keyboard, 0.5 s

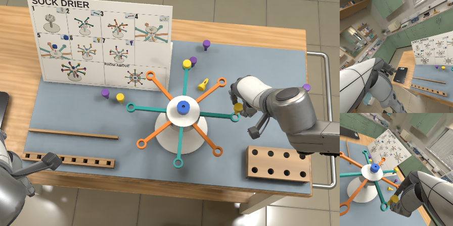R 189 932 367, 0 100 0, -52 0 85, 9, tips 16 33 134, 16 68 135, 7 48 67, -11 47 60. L -282 682 157, 0 100 0, 64 0 -77, 104, tips 9 10 133, 25 -112 135, 6 -113 135, -11 -113 131. Base. Camera 1165, 0 94 35, 100 -1 0

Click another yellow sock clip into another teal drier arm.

R> d1 f1 s7 j1 x9 thumb 0 1 -1
